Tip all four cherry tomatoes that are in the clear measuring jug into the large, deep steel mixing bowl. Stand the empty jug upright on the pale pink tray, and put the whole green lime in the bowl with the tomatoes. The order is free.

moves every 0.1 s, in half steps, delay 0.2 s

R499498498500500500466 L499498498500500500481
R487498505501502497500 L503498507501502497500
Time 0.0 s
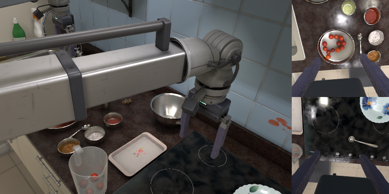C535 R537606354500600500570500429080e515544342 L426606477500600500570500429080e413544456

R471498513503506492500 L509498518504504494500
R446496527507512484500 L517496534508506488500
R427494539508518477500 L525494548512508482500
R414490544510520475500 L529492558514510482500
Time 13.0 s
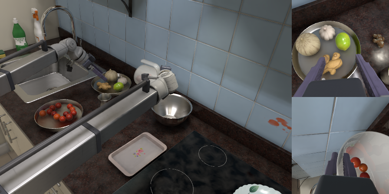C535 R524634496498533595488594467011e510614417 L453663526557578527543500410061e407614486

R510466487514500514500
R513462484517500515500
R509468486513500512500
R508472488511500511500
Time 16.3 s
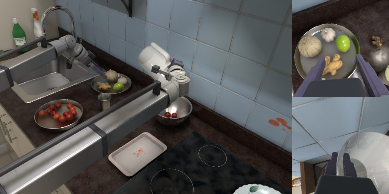C535 R531613490493507600465593491011e518609409 L453658525557578527543500410061e407609486

L499498498
hold
hold
R492502490498498494500
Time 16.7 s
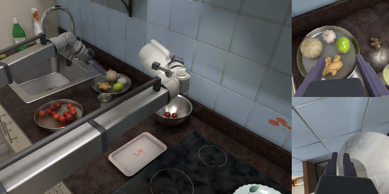C535 R531611490493507600465593491011e518606409 L453655526557578527543500410061e407606486

R486512480494498485500
R477522468491498476500
R472530460488498468500
R468534457486498465500
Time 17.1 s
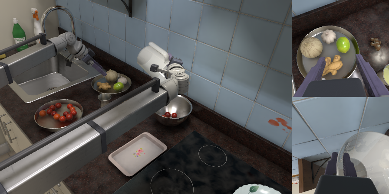C535 R529613487493510599472595488011e517606407 L453656525557578527543500410061e407606486

R468534457486498465500
R470532456486498465500
R470532456486498465500
R470532456484498465500
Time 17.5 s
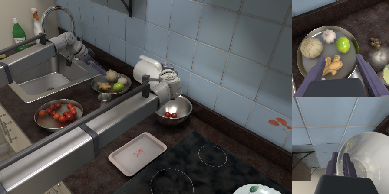C535 R523621479495522597497597478011e510606400 L453655525557578527543500410061e407606486

R470532456484498465500
R471528458486498465500
R473526457486498465500
R473526457484498465500
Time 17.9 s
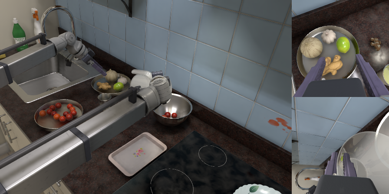C535 R517627471501533594522592467011e501606393 L453655525557578527543500410061e407606486

R475526456484498465500
R475524456484496465500
R475522456484496463500
R475520456484498465500
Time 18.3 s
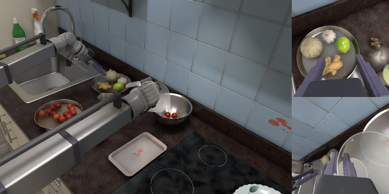C535 R511633462509542590544579458011e491606387 L453655525557578527543500410061e407606486

R475520456483498466500
R476520456481496467500
R476518456481496467500
R476518456479496467500
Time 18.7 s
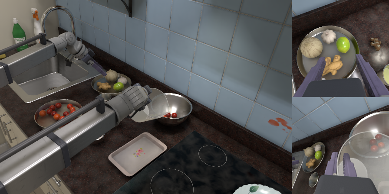C535 R506638454519550585563560451011e480606381 L453655525557578527543500410061e407606486

R476518454479496467500
R478520453478496470500
R477520451476496471500
R477522451473496474500
